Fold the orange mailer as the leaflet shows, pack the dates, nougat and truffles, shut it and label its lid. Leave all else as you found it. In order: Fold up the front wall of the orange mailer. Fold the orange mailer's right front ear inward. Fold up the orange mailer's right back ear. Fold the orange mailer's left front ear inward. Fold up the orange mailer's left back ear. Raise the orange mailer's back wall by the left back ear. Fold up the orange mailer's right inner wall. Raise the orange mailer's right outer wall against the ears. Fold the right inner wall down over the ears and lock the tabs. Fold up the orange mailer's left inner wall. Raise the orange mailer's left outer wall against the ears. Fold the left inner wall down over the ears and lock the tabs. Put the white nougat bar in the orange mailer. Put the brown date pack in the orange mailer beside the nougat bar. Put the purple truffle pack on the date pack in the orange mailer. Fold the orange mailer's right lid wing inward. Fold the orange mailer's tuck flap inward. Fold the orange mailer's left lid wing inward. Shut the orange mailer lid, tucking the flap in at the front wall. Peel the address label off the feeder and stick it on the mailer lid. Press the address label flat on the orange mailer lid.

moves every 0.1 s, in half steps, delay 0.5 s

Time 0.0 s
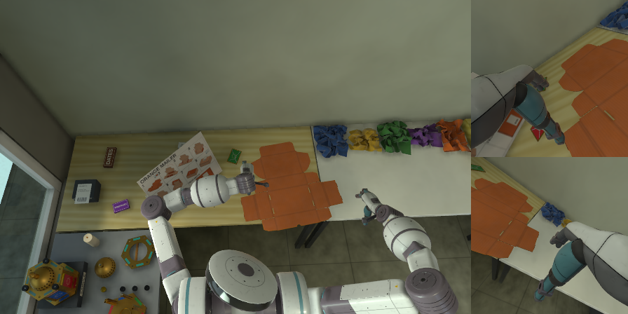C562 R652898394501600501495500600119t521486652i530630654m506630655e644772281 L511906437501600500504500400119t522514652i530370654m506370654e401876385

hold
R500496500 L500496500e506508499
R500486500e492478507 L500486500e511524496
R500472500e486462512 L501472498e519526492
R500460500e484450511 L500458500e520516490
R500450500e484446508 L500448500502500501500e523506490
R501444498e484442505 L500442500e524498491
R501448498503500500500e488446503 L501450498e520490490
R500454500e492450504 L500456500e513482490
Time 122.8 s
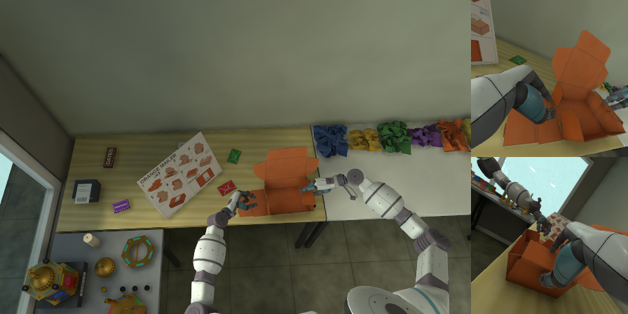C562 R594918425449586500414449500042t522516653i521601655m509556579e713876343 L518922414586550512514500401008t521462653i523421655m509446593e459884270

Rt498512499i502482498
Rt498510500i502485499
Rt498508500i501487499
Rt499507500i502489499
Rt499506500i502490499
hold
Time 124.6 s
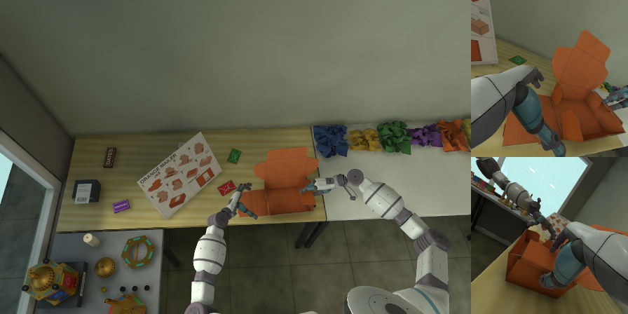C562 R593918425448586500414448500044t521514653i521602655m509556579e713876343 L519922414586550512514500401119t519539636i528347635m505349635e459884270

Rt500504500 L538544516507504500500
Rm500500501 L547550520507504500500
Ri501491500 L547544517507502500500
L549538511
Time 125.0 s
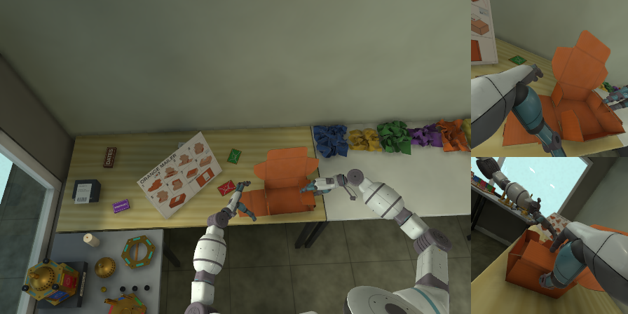C562 R593918425448586500414448500044t521514653i521602655m509556579e713876343 L519922414586550512514500401119t521544630i530340630m506340632e459884270

L545530506
Rm500500501 L540522507e512506514
L528518506e507502510
L515508504e504502505
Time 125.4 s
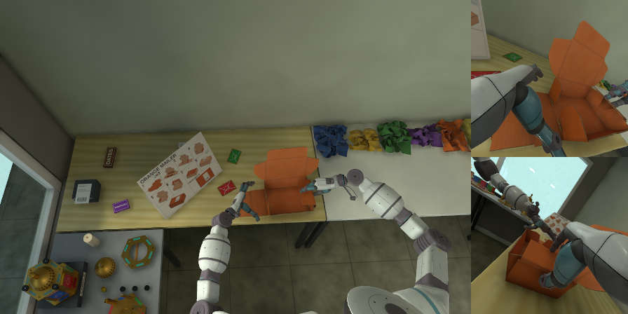C562 R593918425448586500414448500045t521514653i521602654m509556579e713876343 L526930417586550512511504401119t522545630i530340630m506340632e468892273

hold
hold
hold
L509500502497500500500
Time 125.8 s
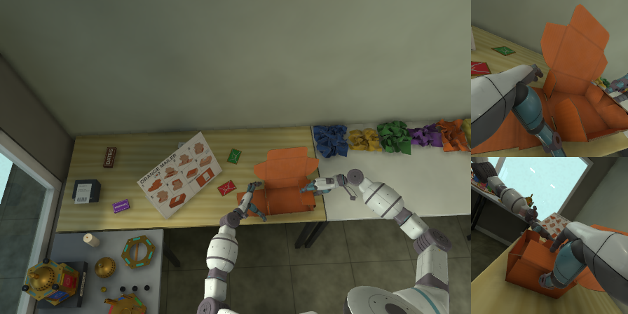C562 R593918425448586500414448500045t521514653i521602655m509556580e713876343 L535936419586550512511505401119t522545630i530340630m506340632e472895276

L518500503
L522498504497500500500
L522498504496500499500t500498501m500502502
Lt500494504m500505505
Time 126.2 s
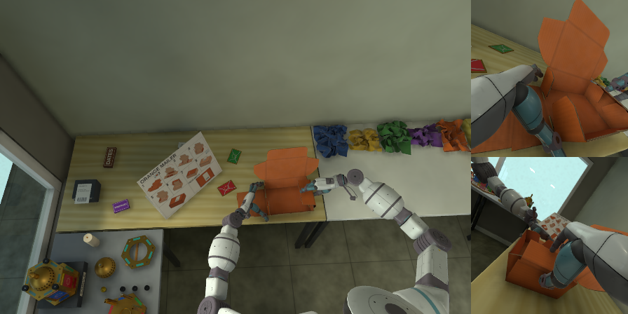C562 R593918425448586500414448500045t521514653i521602655m509556580e713876343 L537936419586550513511505401119t522545630i530340630m506340632e472895276

L507496500m500505505
Lm500505505
L502496501t502495504m500504503
L502496501497500500500t502495505i501502501
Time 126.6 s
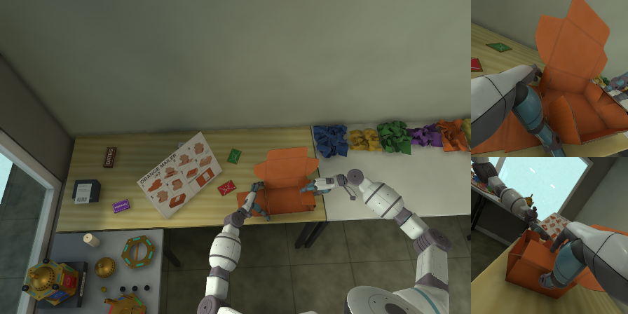C562 R593918425448586500414448500045t521514653i521602655m509556580e713876343 L540936419586550512512503401119t521545630i529339630m506340632e472894277

L502496501t501494507m500503502
L502496501t502491508m500505504
Lt502488509m500508507
L502498501t502495504m500500499
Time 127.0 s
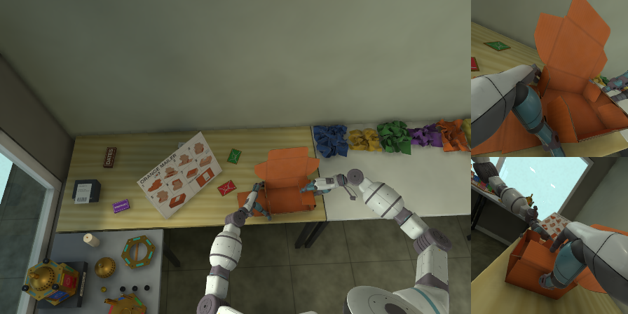C562 R593918425449586500414449500045t521513653i521602655m509556580e713876343 L541936419586550511511502401119t520542632i529339629m506346638e471894278

L503498500t502497500i500504503m500500498
L503498500
L500498500t501499500i500504503m500501500
Lt501498502
